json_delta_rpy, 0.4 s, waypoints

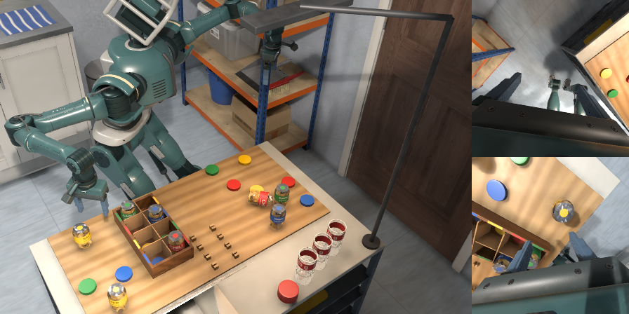R 126 -551 149, 1 0 -100, -99 -17 -1, 72. L 461 264 253, 0 0 -100, 0 -100 0, 110. Base. Camera 842 -1372 1292, -22 71 -67, 94 33 4

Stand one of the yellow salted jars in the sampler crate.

{"right": {"position": {"x": -31.6, "y": -45.4, "z": -9.6}, "rotation": {"roll": -0.3, "pitch": 0.3, "yaw": 0.0}}, "left": {"position": {"x": 0.0, "y": 0.0, "z": -0.3}}, "base": {"forward": 0.1, "left": 0.0, "turn_left": 0.0}}
